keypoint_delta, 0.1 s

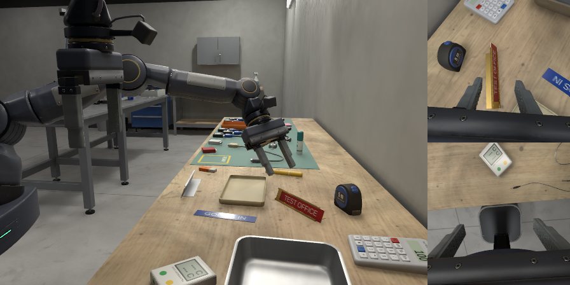R -180 91 497, 0 100 0, -15 0 -99, 110. L 168 239 791, 37 79 -49, -92 21 -34, 52. Camera 343, 0 22 98, 100 0 0

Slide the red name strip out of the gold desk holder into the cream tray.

R500500500500500500500500500 L501513503507491487503499501
